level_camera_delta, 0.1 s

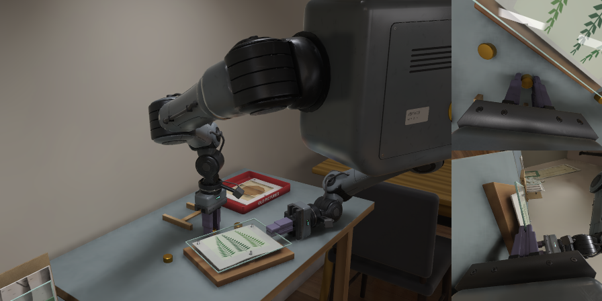R 121 635 1182, -85 5 -53, -4 -100 -3, 2. L -51 664 1249, 0 100 0, -57 0 -82, 25. Base. Camera 682, 0 32 95, 100 1 0

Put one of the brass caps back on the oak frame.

R500502500501500498502 L500474500500500500496
